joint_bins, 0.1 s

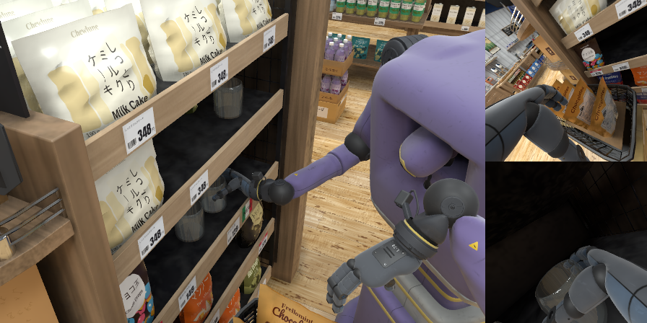R joints 10 18 -15 88 -65 -57 172, 561 -397 68, 97 -10 -24, -10 -99 2, 80, tips 16 -9 105, 26 86 106, 7 86 106. L joints 47 33 -33 136 28 -113 51, 466 189 255, 0 0 -100, -100 0 0, 83, tips 17 11 104, 26 -92 107, 7 -92 107. Torso joints 240. Camera 799 542 808, -27 -78 -56, -95 32 1

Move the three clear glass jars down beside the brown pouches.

128 128 128 128 128 128 128 199 129 127 128 128 128 128 128 128 128 128 128 128 128 128 128 128 255 128 128 128 128 128 128 128 128 128 128
